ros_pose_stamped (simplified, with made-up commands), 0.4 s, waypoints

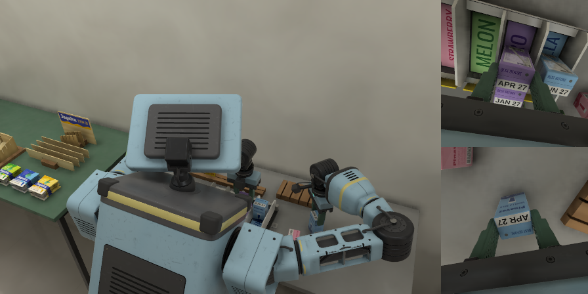R 462 -312 82, 0 0 -100, 82 58 0, 47. L 428 -48 103, 1 0 -100, 1 -100 0, 46. Base. Camera -495 -457 1104, 70 38 -61, 44 -90 -5
right_pose: {position: {x: 0.4615, y: -0.3125, z: 0.0820}, orientation: {x: -0.459, y: -0.889, z: 0.000, w: 0.001}}
right_gripper: {position: 0.0467}
left_pose: {position: {x: 0.4283, y: -0.0476, z: 0.1035}, orientation: {x: -1.000, y: -0.004, z: -0.003, w: 0.002}}
left_gripper: {position: 0.0461}
base: {forward: 0.0000, left: 0.0000, turn_left: 0.000}

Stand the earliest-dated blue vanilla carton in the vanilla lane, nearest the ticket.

right_pose: {position: {x: 0.4615, y: -0.3126, z: 0.0818}, orientation: {x: -0.459, y: -0.889, z: 0.000, w: 0.001}}
right_gripper: {position: 0.0434}
left_pose: {position: {x: 0.4275, y: -0.0476, z: 0.0948}, orientation: {x: -1.000, y: -0.004, z: -0.003, w: 0.002}}
left_gripper: {position: 0.0612}
base: {forward: 0.0000, left: -0.0001, turn_left: 0.000}
